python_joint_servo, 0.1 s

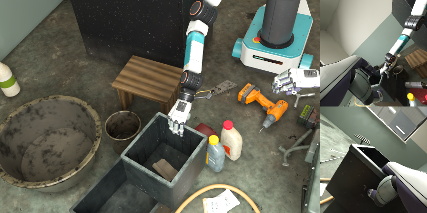R joints 75 16 -51 41 13 -24 42, 873 -184 352, 31 2 -95, 95 -1 31, 3, tips 14 33 121, 21 54 121, 5 48 120, -12 52 119, -27 52 107. L joints 73 44 -39 82 -66 59 118, 705 141 585, 16 -50 -85, -26 81 -53, 50, tips 15 -15 122, 21 -80 123, 4 -80 123, -13 -80 120, -28 -82 106. Torso joints 23. Camera 1650 192 1583, -55 -32 -77, -43 90 -7
right.servo_j([1.315, 0.279, -0.887, 0.714, 0.223, -0.424, 0.728])
right.gripper.move(0.003)
right.move_thumb(0.014, 0.033, 0.121)
right.move_index(0.021, 0.054, 0.121)
right.move_middle(0.005, 0.048, 0.120)
right.move_ring(-0.012, 0.052, 0.119)
right.move_little(-0.027, 0.052, 0.107)
left.servo_j([1.272, 0.761, -0.682, 1.437, -1.146, 1.031, 2.060])
left.gripper.move(0.050)
left.move_thumb(0.015, -0.015, 0.122)
left.move_index(0.021, -0.080, 0.123)
left.move_middle(0.004, -0.080, 0.123)
left.move_ring(-0.013, -0.080, 0.120)
left.move_little(-0.028, -0.082, 0.106)
torso.move(0.023)

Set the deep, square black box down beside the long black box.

right.servo_j([1.312, 0.271, -0.879, 0.697, 0.188, -0.401, 0.749])
right.gripper.move(0.000)
right.move_thumb(0.015, 0.051, 0.113)
right.move_index(0.021, 0.051, 0.120)
right.move_middle(0.005, 0.044, 0.118)
right.move_ring(-0.012, 0.053, 0.120)
right.move_little(-0.026, 0.051, 0.107)
left.move_little(-0.028, -0.082, 0.107)
